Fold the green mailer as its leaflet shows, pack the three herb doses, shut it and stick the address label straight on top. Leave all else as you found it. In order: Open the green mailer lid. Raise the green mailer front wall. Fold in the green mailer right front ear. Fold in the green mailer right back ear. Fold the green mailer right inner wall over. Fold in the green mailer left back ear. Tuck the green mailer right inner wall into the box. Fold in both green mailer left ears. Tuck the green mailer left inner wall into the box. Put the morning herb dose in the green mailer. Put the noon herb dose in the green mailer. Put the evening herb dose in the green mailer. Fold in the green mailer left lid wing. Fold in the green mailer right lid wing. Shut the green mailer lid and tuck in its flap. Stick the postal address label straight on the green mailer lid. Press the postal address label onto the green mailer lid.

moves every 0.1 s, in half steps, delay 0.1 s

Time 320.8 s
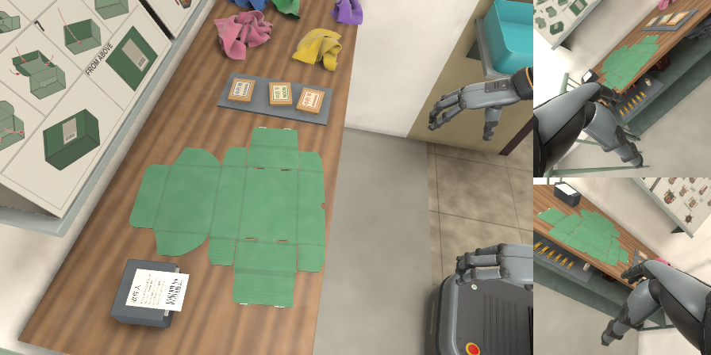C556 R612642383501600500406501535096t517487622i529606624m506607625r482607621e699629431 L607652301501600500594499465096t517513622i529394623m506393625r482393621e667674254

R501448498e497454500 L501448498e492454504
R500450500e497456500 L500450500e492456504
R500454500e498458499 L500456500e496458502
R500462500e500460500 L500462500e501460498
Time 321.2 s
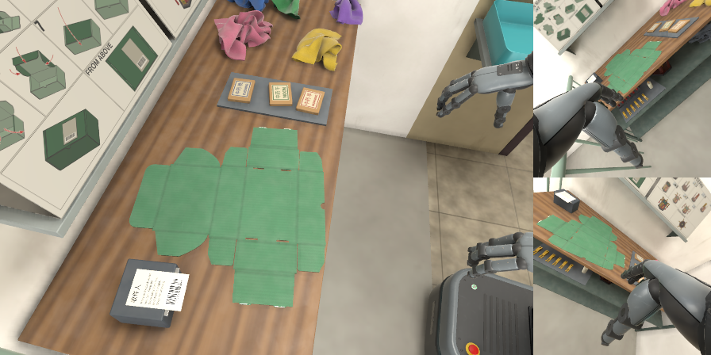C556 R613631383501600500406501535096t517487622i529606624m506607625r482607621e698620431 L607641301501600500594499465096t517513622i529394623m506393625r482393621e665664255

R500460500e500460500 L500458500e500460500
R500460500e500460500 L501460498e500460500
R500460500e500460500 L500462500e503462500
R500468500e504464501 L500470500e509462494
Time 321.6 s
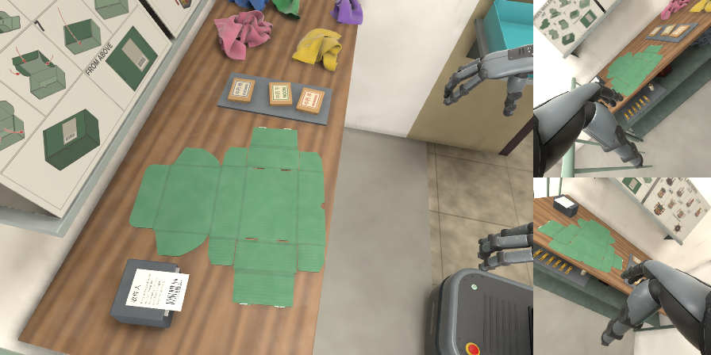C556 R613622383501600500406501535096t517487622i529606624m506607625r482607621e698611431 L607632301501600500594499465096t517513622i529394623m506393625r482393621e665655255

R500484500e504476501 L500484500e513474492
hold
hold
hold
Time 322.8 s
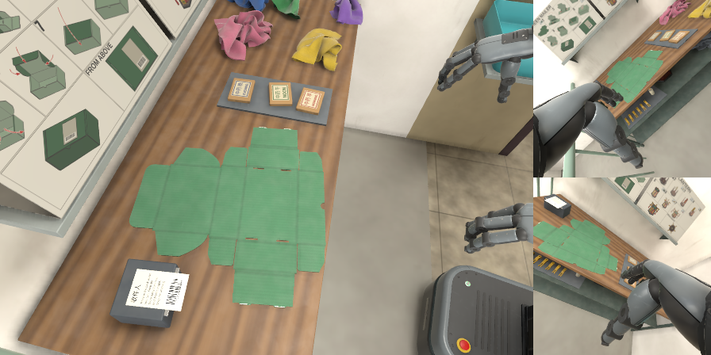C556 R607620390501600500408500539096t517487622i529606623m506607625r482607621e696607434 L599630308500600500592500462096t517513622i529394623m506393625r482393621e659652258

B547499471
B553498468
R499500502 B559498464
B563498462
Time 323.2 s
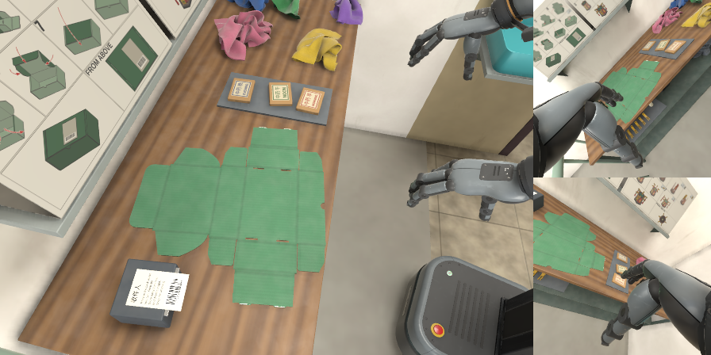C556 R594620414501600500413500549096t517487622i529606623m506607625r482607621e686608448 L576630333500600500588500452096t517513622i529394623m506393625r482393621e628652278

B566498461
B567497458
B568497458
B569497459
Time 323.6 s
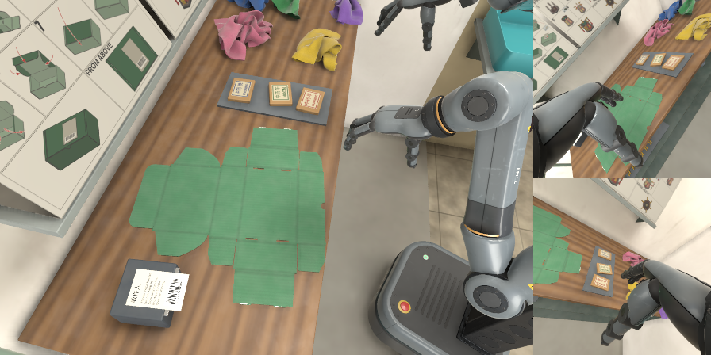C556 R582621439501600500419501558096t517487622i529606623m506607625r482607621e679608460 L555630361501600500582499442096t517513622i529394623m506393625r482393621e605652297

B568497461
B565497461
B562498463
B558498466
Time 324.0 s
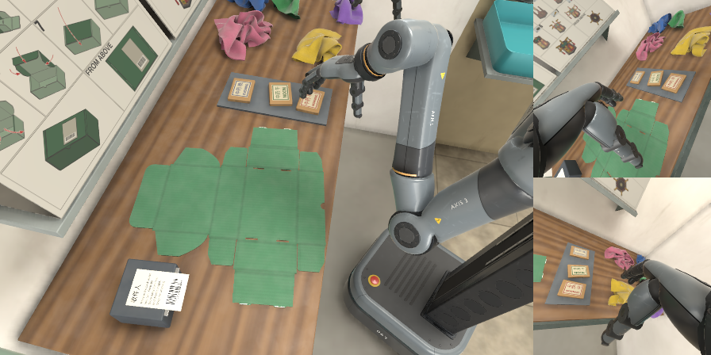C556 R572621469501600500427501568096t517487622i529606623m506607625r482607621e671607478 L536630395501600499574499432096t517513622i529394623m506393625r482393621e577652325

B553498468
B547498471
B540499477
B533499482
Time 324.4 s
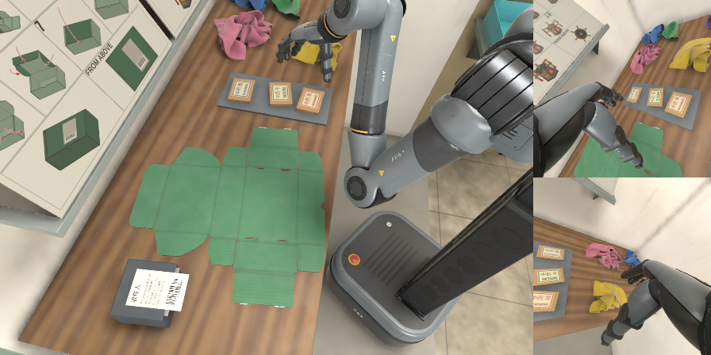C556 R567621493501600499433501575096t517487622i529606623m506607625r482607621e667607493 L524630423501600499567499426096t517513622i529394623m506393625r482393621e558652350

R502496494 L502498494 B526499486
B517500490
B508500496
B502500501
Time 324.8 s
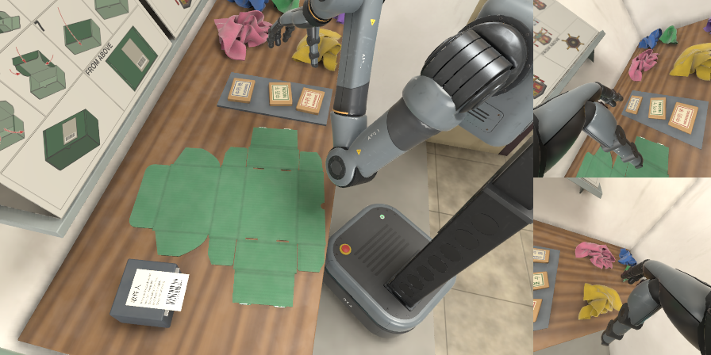C556 R565621503501600499436501577096t517487622i529606623m506607625r482607621e664607501 L519630434501600499564499423096t517513622i529394623m506393625r482393621e549652363

B500500510
B499500523
R496500499 L498500499 B500500535
B500500545
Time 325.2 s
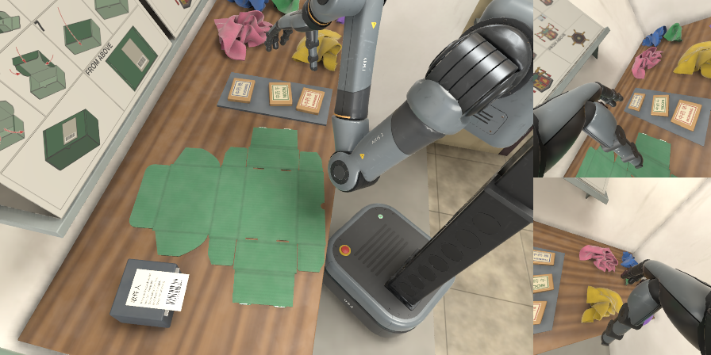C556 R560620499500600500433501574096t517487622i529606623m506607625r482607621e660607502 L518630428500600499568499426096t517513622i529394623m506393625r482393621e549652360

B500500555
R500500497 L498500496 B500500563
B500500568
B500500573
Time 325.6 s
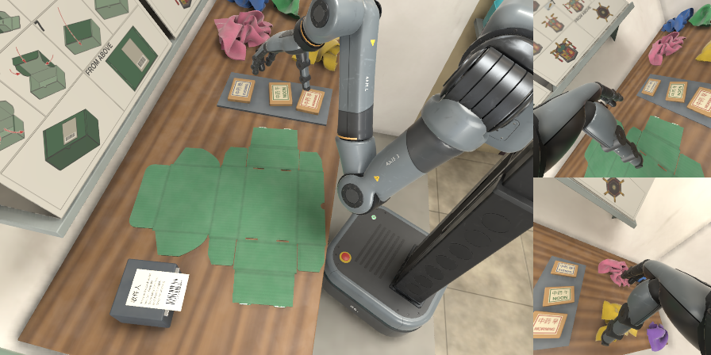C556 R537620482501600500419501559096t517487622i529606623m506607625r482607621e633608505 L510630404501600500581499441096t517513622i529394623m506393625r482393621e555652343

R498500499 B500500576
B500500577
B500500576
B500500573
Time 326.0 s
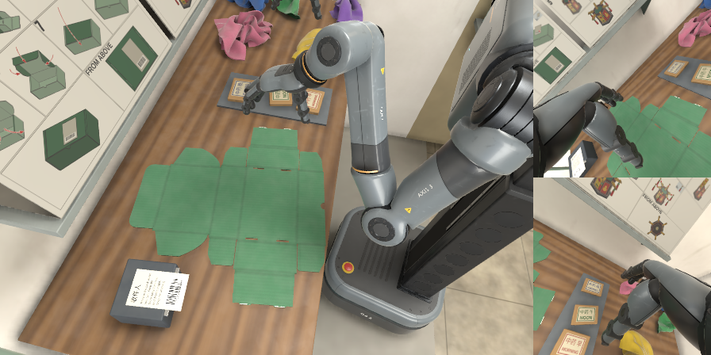C556 R518621460501600500409501541096t517487622i529606623m506607625r482607621e611608503 L507630379501600500591499459096t517513622i529394623m506393625r482393621e563652330

B500500569
B500500563
B500500555
B500500545
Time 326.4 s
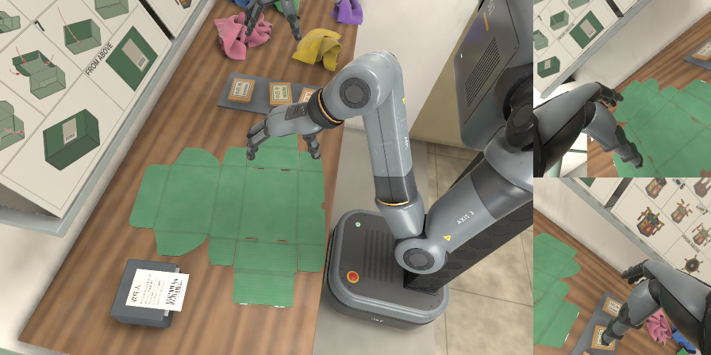C556 R503620433501600500402501520096t517487622i529606623m506607625r482607621e581608493 L511630351501600500598499481096t517513622i529394623m506393625r482393621e578652315

R502500504 B501500535
L500498503 B501500524
L499500504 B500500512
R500500503 L499500504 B504500503
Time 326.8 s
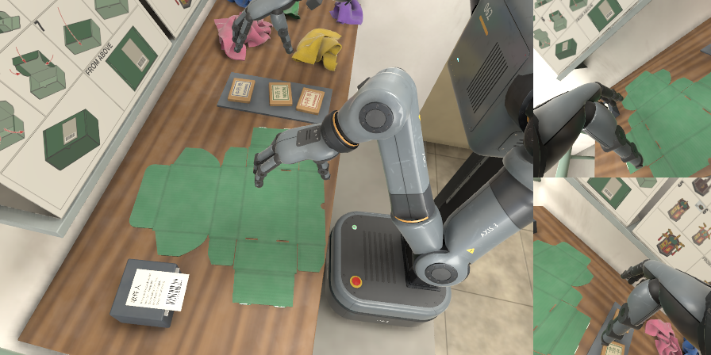C556 R499620423501600500401501512096t517487622i529606623m506607625r482607621e572608490 L513630341501600500599499488096t517513622i529394623m506393625r482393621e583652311

B515500499
B527500499
B529500500
B520500501
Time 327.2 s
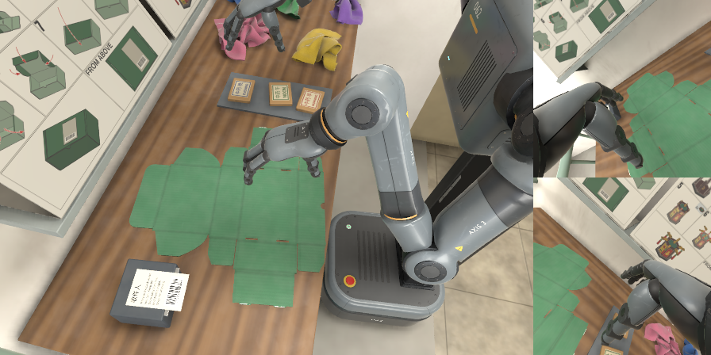C556 R490620425501600500401501512096t517487622i529606623m506607625r482607621e563608491 L504630343501600500599499488096t517513622i529394623m506393625r482393621e573652312

hold
hold
hold
hold
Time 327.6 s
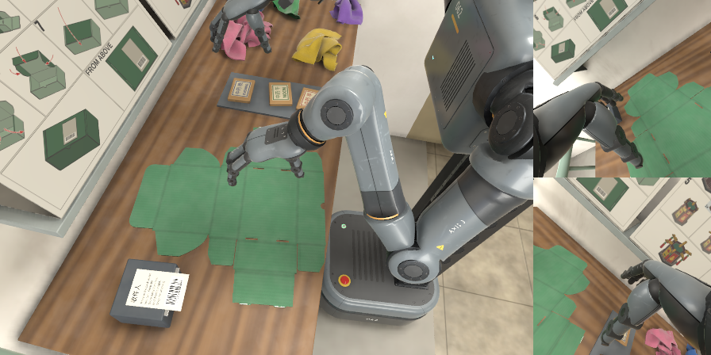C556 R488620424501600500401501512096t517487622i529606623m506607625r482607621e560608491 L502630343501600500599499489096t517513622i529394623m506393625r482393621e572652312

hold
hold
hold
hold
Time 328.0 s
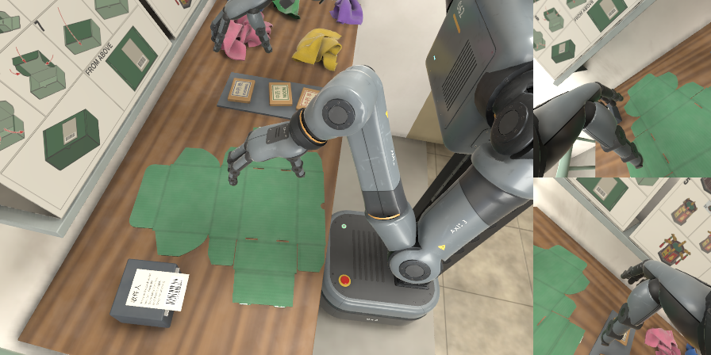C556 R487621424501600500401501512096t517487622i529606623m506607625r482607621e561608491 L501631343501600500599499488096t517513622i529394623m506393625r482393621e572652312

hold
hold
L496504499
L494514501500504500500
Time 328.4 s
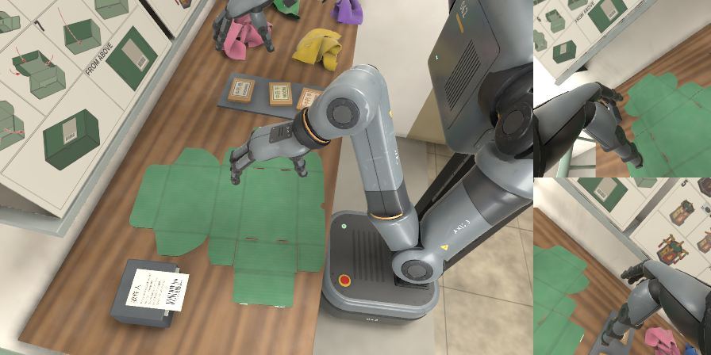C556 R488620424501600500401501512096t517487622i529606623m506607625r482607621e561608491 L502630343501600500599499488096t517513622i529394623m506393625r482393621e572652312

L496530499500510500500e527502473
L497552498503514500500e547500453
L498572499506518499500e567498442
L506590499510522497500e583490434
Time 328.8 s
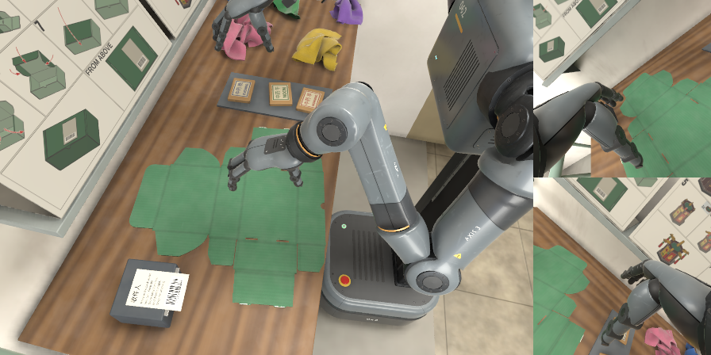C556 R488620424501600500401501512096t517487622i529606623m506607625r482607621e561608491 L501641343501600501598499478096t517513622i529394623m506393625r482393621e581652303

L518602499514524495500e593482429
L533606499519522494500e597470427
L546602499522518494500e597460432
L555594496523512492500e589452439
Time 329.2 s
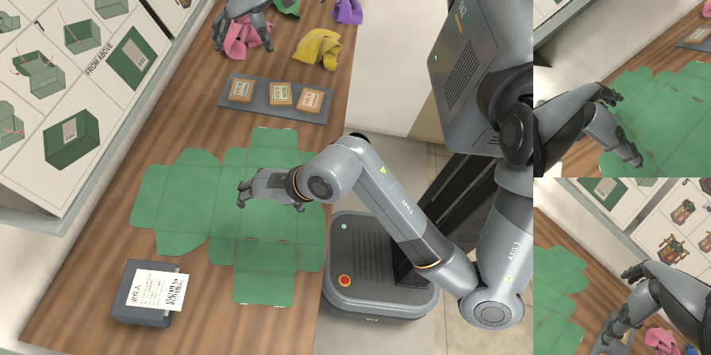C556 R488621424501600500401501512096t517487622i529606623m506607625r482607621e561608491 L506661343506599511593498464096t517513622i529394623m506393625r482393621e596648291

L556578494522508494500e576450449
L552562493519504494500e561454460
L541544495515502493500e543464472
L525526496511500495500e525476483
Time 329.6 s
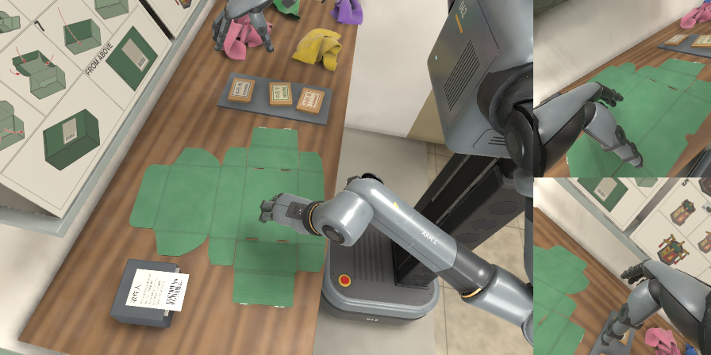C556 R488620424501600500401501512096t517487622i529606623m506607625r482607621e561608491 L518677342512596525591500459096t517513622i529394623m506393625r482393621e613638280

L511510498
hold
hold
hold
R494510498
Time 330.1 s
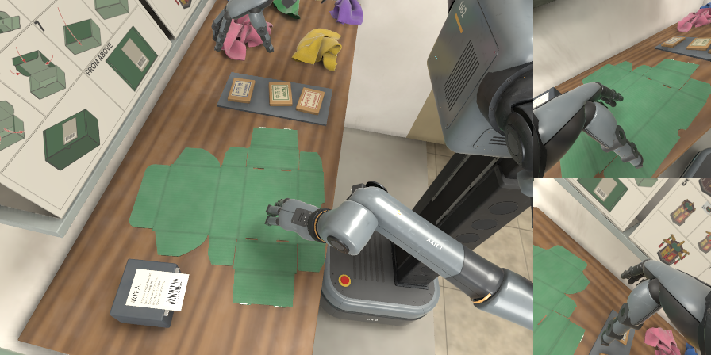C556 R488620424501600500401501512096t517487622i529606623m506607625r482607621e561608491 L520679342513595528591500459096t517513622i529394623m506393625r482393621e616635278

R480538490497498498500
R460578481494496495500e498542476
R447620471492494494500e498564459
R447654464495490494500e503572452
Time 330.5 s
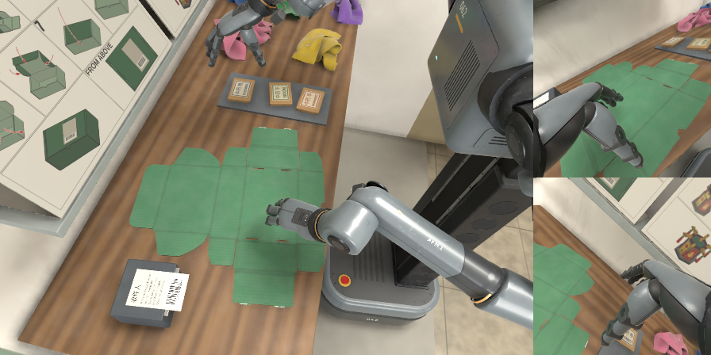C556 R482633421504600497401504510096t517487622i529606623m506607625r482607621e560612488 L521679342513595528591500459096t517513622i529394623m506393625r482393621e616635278

R461666459496488495500e508572449
R479654457500488497500e514566451
R494622464501488498500e514550461
R501574478502492501500e510530475
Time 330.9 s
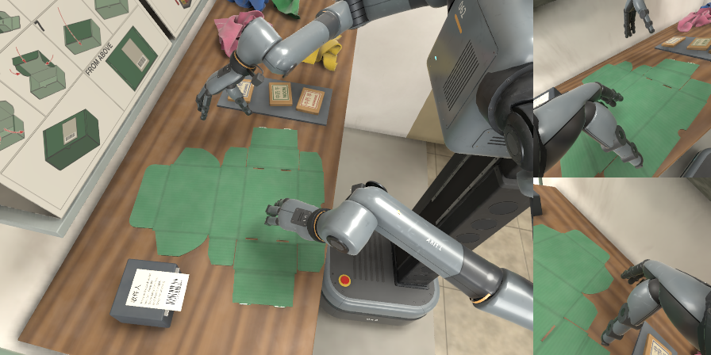C556 R475666412509599496400509501096t517487622i529606623m506607625r482607621e561627477 L520679342513595528591500459096t517513622i529394623m506393625r482393621e616635278

R501530491
L500500500
hold
hold
Rm500499500
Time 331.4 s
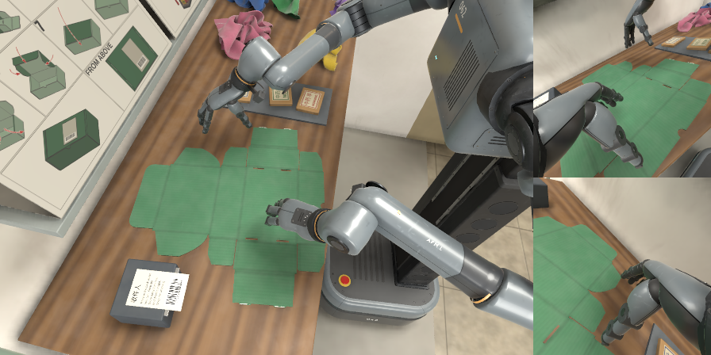C556 R475673410509600497400509499096t517487622i529606623m506607625r482607621e563631474 L520679342513595528591500459096t517513622i529394623m506393625r482393621e616635278

Rm500485500r501492501
Rm500453486r503463497
Ri500499500m500446466r505438472
Rm500460455r504448451
Rm500483466r501475457
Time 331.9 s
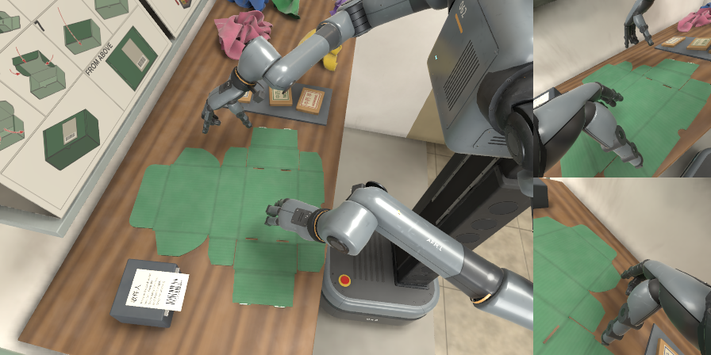C556 R475673410509600497400509499075t517487622i529605624m506553600r487552604e563631474 L520679342513595528591500459096t517513622i529394623m506393625r482393621e616635278

Rm500495484r500495478
Rr500499493
Rr500500495
R484508498500502500500t500505502i499490502r500501496 L498516506492500501500t500495501i499505501m500506500r501506500
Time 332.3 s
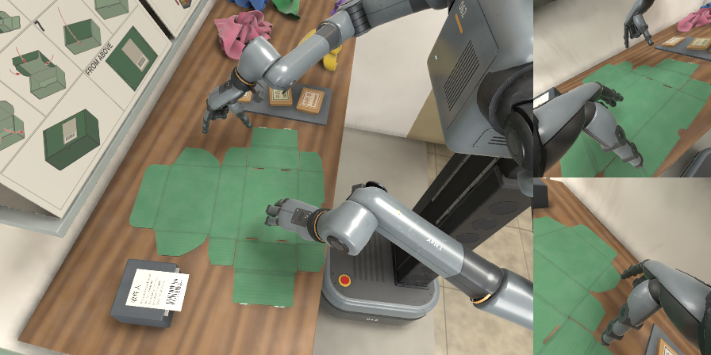C556 R475673410509600497400509499071t517487622i529605624m506544575r487539571e563631474 L520679342513595528591500459096t517513622i529394623m506393625r482393621e616635278

R458524494498508499500t500511502i498484500r500501497 L493546517478500506500t500489502i499511501m500511500r501511500
R438534490497514500500t500511501i499485497 L490562525471500509500i499512501m500512500r501512500
R432536488497514500500t500510500i499489491 L491560526473500510500t500494500i500505500m500505500r500505500
R431536489497514500500t500509495i500495493 L494550518481502506500t500496500i500504500m500505500r500505500
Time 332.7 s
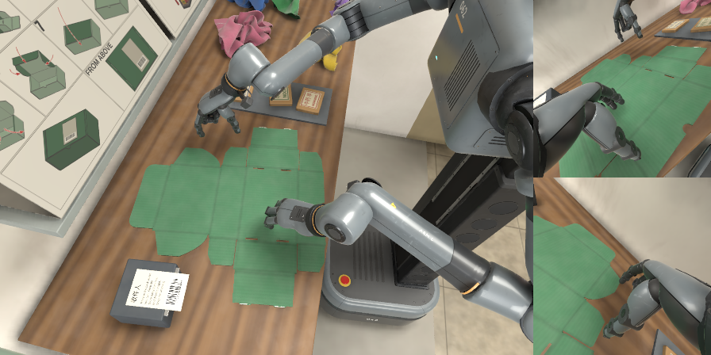C556 R466678408509599495401509505051t517498624i527587622m506544575r487540567e556631465 L519689345509599513591497459081t517502624i528406625m506405625r483405621e613641284

R434534489499514502500t500512488i500496493 L500538507t500496500
R435536487499514502500t500510492i500498500 L500532500499500502500t500493501i500504500
R435536487498514503500t500509501i499490497m500500498r500500498 L501530498t500498500i500501500
R444538492498512503500t500499499i500498497m500500499r500499500 L504530498
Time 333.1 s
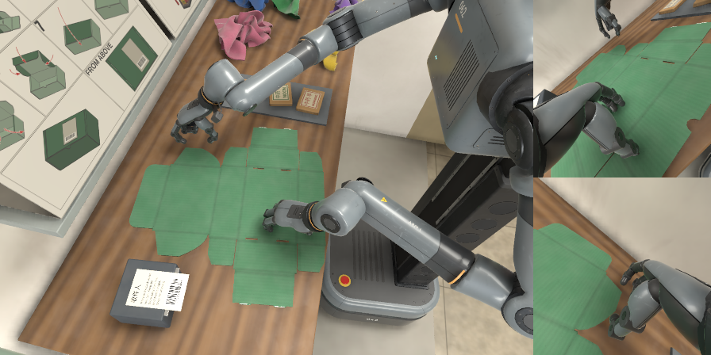C556 R453685406509599493402510514035t517511615i527582615m506544575r487540567e550628454 L518696347506600507591497459072t517498624i528409625m506409624r483408621e613643286

R462542495499508502500t500501499i500499500r500500501 L505528496i500499500
R480546497t501509496i500494500m500500498r500500498 Lt500501500m500497503
R491546499t500500495i500502498m500500501r500501500 Lt500501500
R496534499502502501500t500502500i500497498m500500499r500500499 Lm500496503
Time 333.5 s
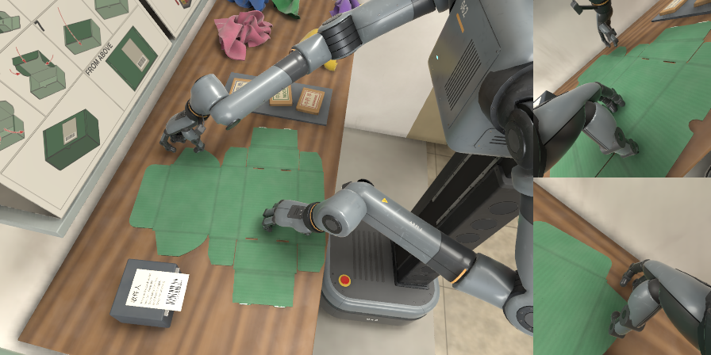C556 R444695405508599491403510520025t518518614i526574614m506544573r487540565e546625439 L517696347503600507591500459071t517497624i528409625m506411623r483409621e613643287

Rt499494498i500505499m500500502r500500501
R497504498m500500501r500500501 Lt500501500m500495504
Rt500497497 Lm500494504
Ri500502499
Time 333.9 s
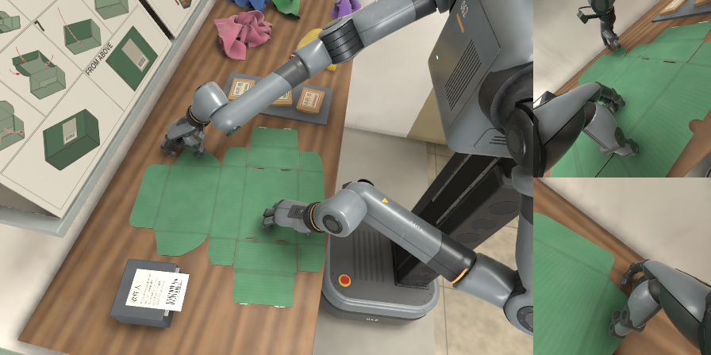C556 R444698405507599492403509521031t517513612i527578612m506544575r487540566e546625437 L517696347503600507591500459071t517497624i528409625m506411623r483409621e613643287

Lm500493503
Lm500493503
R493506500 Lm500492503
hold
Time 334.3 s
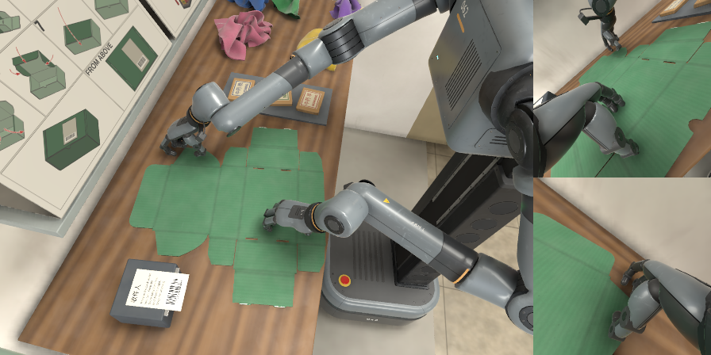C556 R444698405507599492403509521033t517513610i527580611m506544575r487541567e546625436 L518696347502600507591501459072t517498624i528409625m506411624r483409621e614643287

R494504498 Lm500491503
hold
Lm500491503
Lm500490503
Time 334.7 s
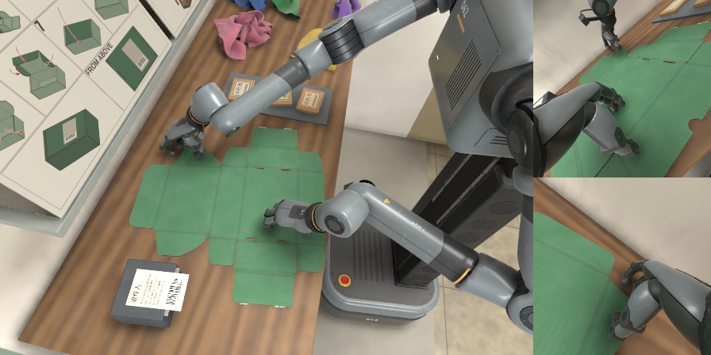C556 R444698405507599492403509521033t517513610i527580611m506544575r487541567e545624436 L518696347501600507591502459072t517498624i528409625m506410624r483409621e614643287

R496504499 Lm500490502
R496506499
R496508499 Lm500489502
R496508499
Lm500489502
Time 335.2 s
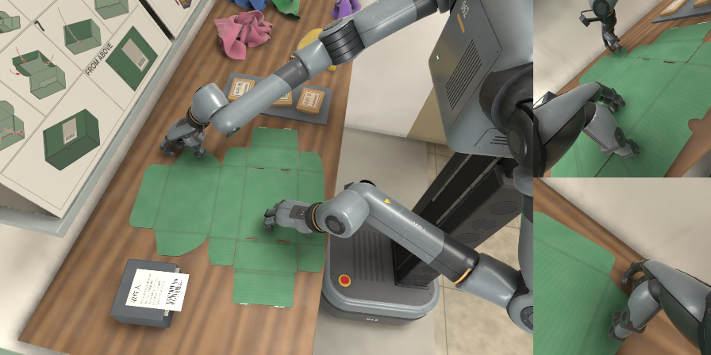C556 R444699405507599492403509521033t517513610i527580611m506544575r487541567e545624435 L518696347501600507591502459072t517498624i528409625m506410625r483409621e615643287

R496506499
R498508499 Lm500488502
R502508497
R505508496
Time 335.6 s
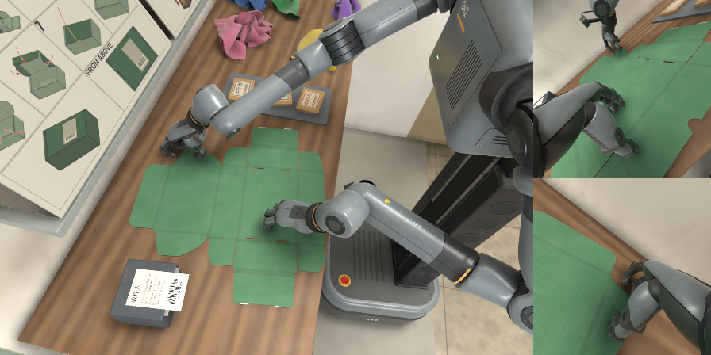C556 R444700405507599492403509521033t517513610i527580611m506544575r487541567e546625435 L518696347501600507591502459072t517498624i528409625m506410625r483409621e615643287

R506508495 Lm500487502
R505510494
R504510495i500499501 Lm500487501
R504508495
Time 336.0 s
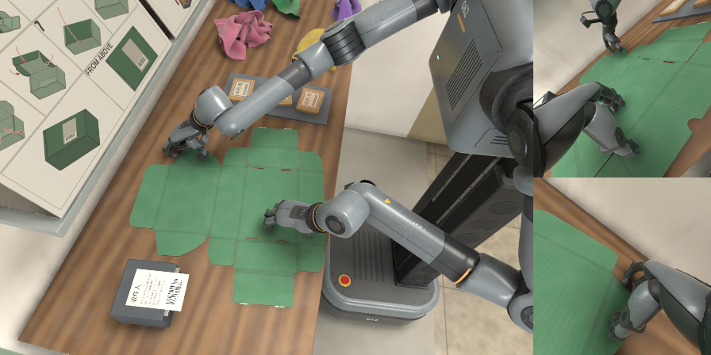C556 R446700404506599492403508521033t517513610i527581611m506544575r487541567e547626437 L518696347501600507591502459073t517498624i528409625m506409625r483409621e615643287

hold
hold
Ri500497500 Lm500487502
R504510495498498496500i500496500
R506508495 L501528498498500489500m500486502
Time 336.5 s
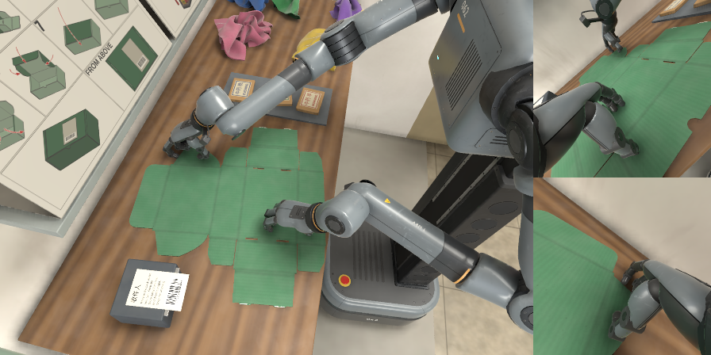C556 R447699404506599492403508521034t517513610i527583612m506544575r487541567e547627438 L518696347502600507591501459073t517498624i528409625m506409624r483409621e614643287

R506494495i500494500 Lt500499500
R505478494i499492500
R504466495i499490499
R505464494i499489498 Lm500485502
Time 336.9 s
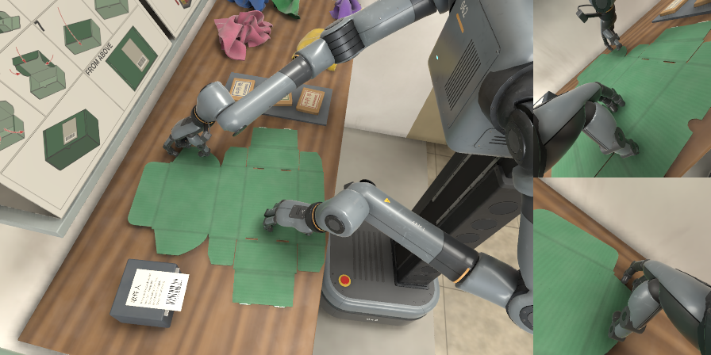C556 R448694404507599491403509521036t517513610i527586613m506544575r487541567e548628443 L518696347502600507591501459072t517498624i528409625m506410624r483409621e615643287

R508466493i499488497
R509468494i499487497 Lm500484502
R512468494i499487497
R515470493i499486497
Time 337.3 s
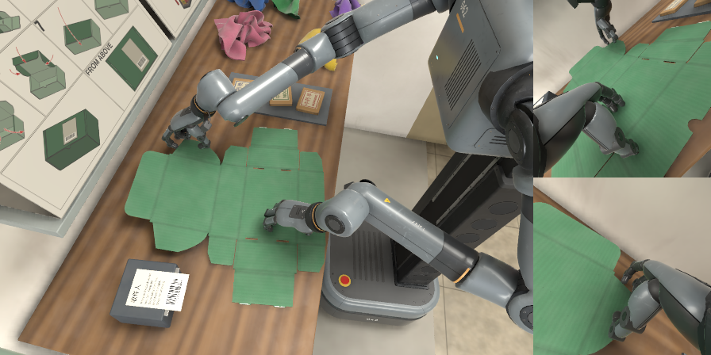C556 R449686404507599491403509521035t517513610i527584612m506544575r487541567e549628448 L518696347501600507591501459072t517498624i528409625m506410624r483409621e615643287

R516470492i499486497 Lm500483501
R518472493i499485497
R520472493
R523472492i499485497e505498524 Lt500501500m500482501
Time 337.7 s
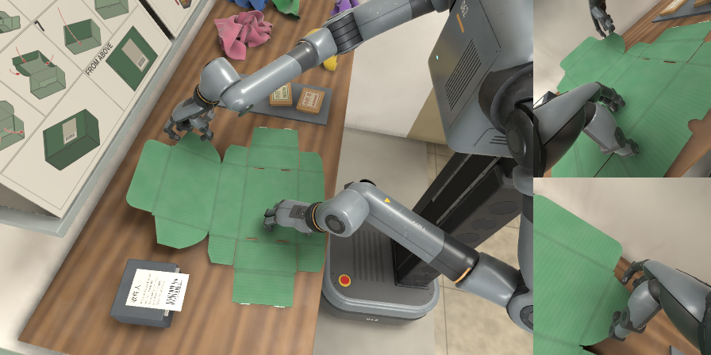C556 R452678404506599491403508521034t517513610i527582612m506544575r487541567e550628451 L518696347501600507591501459072t517497624i528409625m506410624r483409621e615643287

R530466490
R536458491
R540456492501494496500i500495499
R540454499502492497500i501508502 Lm500493501
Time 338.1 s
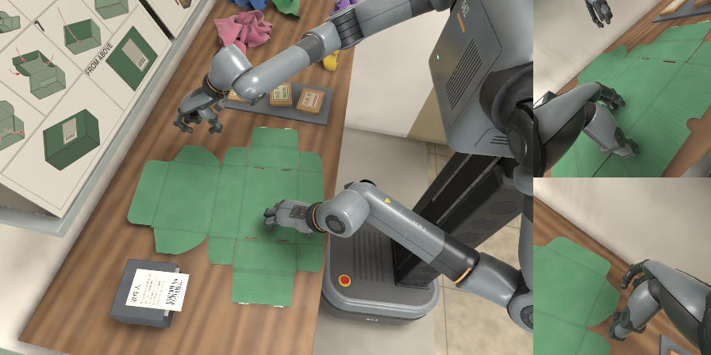C556 R460669403507599491403509520027t517513610i526569609m506544575r487541567e552629456 L518696347501600507591501459076t517498624i528409625m506403625r483409621e615643287

R544458505505482496500i501511502 Lt500494500i500503500m500502500
R547462510507472498500 Lt500487500i500507500m500506500
R549466508508466499500i500504501 Lt501481500i499510500m500508500
R551470505507464498500 Lt501483500i500505500m500509501
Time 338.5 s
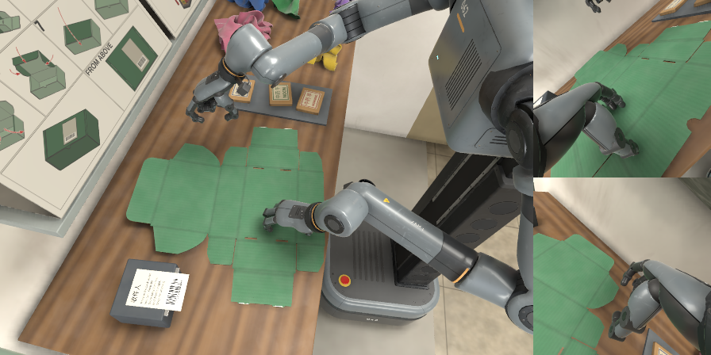C556 R471659404508600496401509505032t517513610i527579611m506544575r487541567e555629464 L518696347503600507591500459072t517497624i527414625m506404623r483409621e614643287

R551474505504464498500 L504528495t501490500i500499500
R549480504501464498500 Lt500497500i500496500m500507501
R549486504497464498500e527494544 Lt500499500i501495500
R548492505494464495500 Lt500501500m500505502
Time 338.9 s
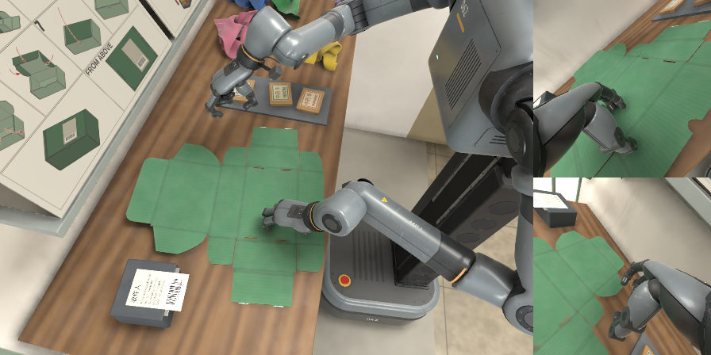C556 R483654405509600501403509478033t517513610i527580612m506544575r487541567e561629473 L517696347503600506591500459066t517492624i527415625m506405623r483409621e613643287

R545496506489464495500 Lt500502500i500497500
R545502503486466492500 Li500497500
R540508502486466492500 Lt500502500
R535512503487466491500 Lm500503502
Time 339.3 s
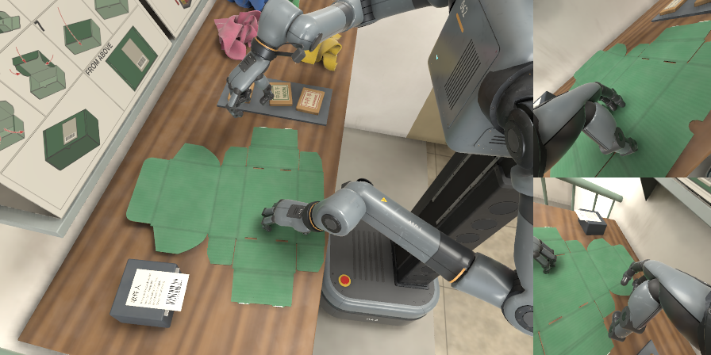C556 R495654407514599494414509450033t517513610i527580612m506544575r487541567e570629483 L517696347503600507591500459069t517494624i527411625m506406623r483409621e613643287

R529520504487468491500 Lt500503500i500499500
R523526502488468489500
R519530501488466489500
R514536501490466490500
